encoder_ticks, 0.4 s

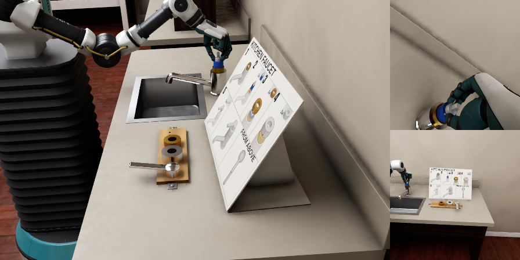R joints 51 -11 76 -15 -84 8, 670 -159 137, 7 0 -100, 99 -11 7, 15, tips 15 30 124, 24 59 126, 6 60 125, -11 43 56, -22 42 51. Torso joints 336. Base. Camera 525 -1461 608, 3 86 -50, 100 -7 -4
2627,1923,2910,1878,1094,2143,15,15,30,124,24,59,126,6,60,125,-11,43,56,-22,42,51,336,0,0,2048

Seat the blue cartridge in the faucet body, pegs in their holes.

2618,1924,2904,1879,1104,2146,0,18,47,119,22,49,122,6,54,123,-10,43,56,-22,41,52,336,0,0,2048
